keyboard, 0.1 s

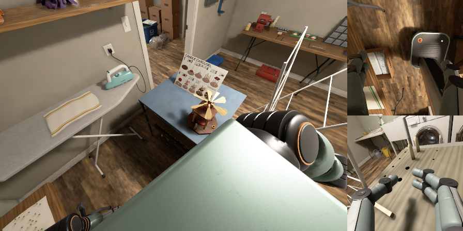R 611 725 194, 95 30 -11, -20 28 -94, 24, tips 0 -21 146, 12 20 147, -12 20 146. L -310 673 -90, -4 100 -2, 81 4 59, 126, tips 0 75 145, 12 -74 147, -12 -74 147. Base. Camera 1598, 0 82 57, 100 0 0

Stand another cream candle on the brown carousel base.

R> d21 f1 s8 k4 e1 x1
